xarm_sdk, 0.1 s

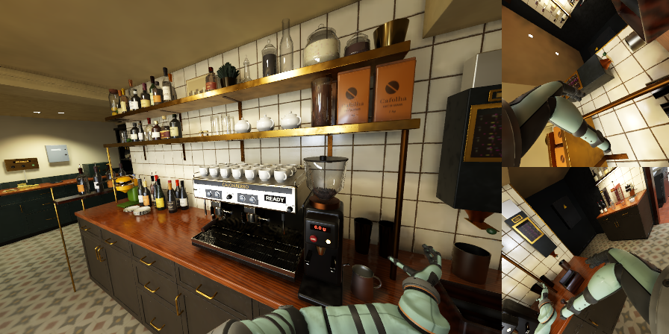R 371 -89 471, 27 93 -24, 93 -32 -19, 81, tips 13 -10 103, 18 89 104, 3 90 105. L 630 414 270, 41 91 8, -83 41 -38, 81, tips 13 10 103, 18 -89 104, 3 -90 105. Camera 46 89 637, 26 95 -15, 96 -27 -5
right.set_servo_cartesian([371.2, -89.1, 471.3, -141.7, -72.0, 34.1])
right.set_gripper_position(850)
right.move_thumb(12.6, -10.3, 103.3)
right.move_index(17.8, 89.0, 104.3)
right.move_middle(3.4, 89.6, 105.3)
left.set_servo_cartesian([630.4, 414.1, 269.5, -78.3, 66.9, -13.6])
left.set_gripper_position(850)
left.move_thumb(12.7, 10.3, 103.3)
left.move_index(17.8, -89.0, 104.3)
left.move_middle(3.4, -89.5, 105.2)

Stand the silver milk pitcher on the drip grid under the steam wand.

right.set_servo_cartesian([371.3, -88.8, 471.3, -141.8, -72.1, 34.2])
left.set_servo_cartesian([634.6, 434.2, 231.9, -118.5, 65.2, -44.1])
left.move_thumb(12.7, 10.2, 103.3)
left.move_middle(3.4, -89.4, 105.3)
